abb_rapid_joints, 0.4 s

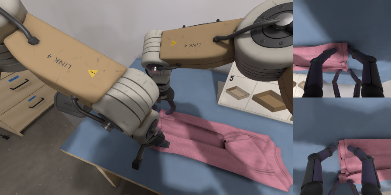R joints 115 -15 -126 63 -67 32 -83, 459 -65 818, 5 -12 -99, -34 -93 9, 27, tips 0 -22 146, 0 22 147. L joints 117 -10 -106 113 -62 -5 104, 319 -24 818, 27 -18 -95, 34 93 -8, 28, tips 0 22 146, 0 -22 147. Torso joints 375. Base. Head 0 45. Camera 116 1 1246, 70 0 -71, 0 -100 0
T_ROB_R: MoveAbsJ [115.1,-15.4,-126.4,62.9,-67.1,32.4,-82.6], vmax, fine, tool0;
T_ROB_R: g_MoveTo 27.2;
T_ROB_R: Set_thumb [0.0,-22.0,145.7];
T_ROB_R: Set_index [0.0,21.9,146.7];
T_ROB_L: MoveAbsJ [117.3,-10.2,-105.8,113.1,-62.4,-5.3,103.9], vmax, fine, tool0;
T_ROB_L: g_MoveTo 27.8;
T_ROB_L: Set_thumb [0.0,22.0,145.8];
T_ROB_L: Set_index [0.0,-22.4,146.8];
Set_torso [374.5];
Set_base [0.0,0.0,0.0];
Set_head [0.1,45.0];

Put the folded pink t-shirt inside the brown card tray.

T_ROB_R: MoveAbsJ [115.0,-14.9,-126.2,63.9,-67.2,31.7,-82.3], vmax, fine, tool0;
T_ROB_R: g_MoveTo 0.0;
T_ROB_R: Set_thumb [0.0,-7.1,140.6];
T_ROB_R: Set_index [0.0,-0.5,138.1];
T_ROB_L: MoveAbsJ [117.0,-10.6,-105.8,112.7,-62.3,-5.5,103.9], vmax, fine, tool0;
T_ROB_L: g_MoveTo 0.0;
T_ROB_L: Set_thumb [0.0,4.4,139.4];
T_ROB_L: Set_index [0.0,4.0,136.2];
